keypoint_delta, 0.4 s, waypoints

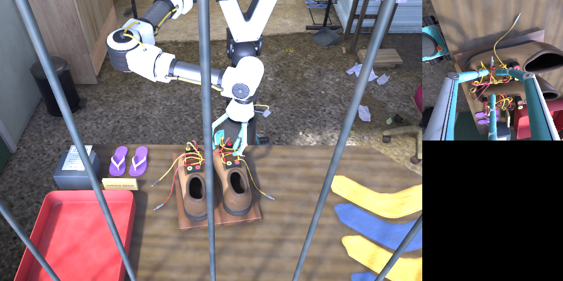R 51 911 830, -14 99 -10, -59 -16 -79, 50, tips 0 -19 200, 15 6 199, -52 30 199. Base. Camera 1835, -1 72 69, 100 2 0

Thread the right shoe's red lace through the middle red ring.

R544500491461496507467490515t500505498i499501500m501500500 B500500500
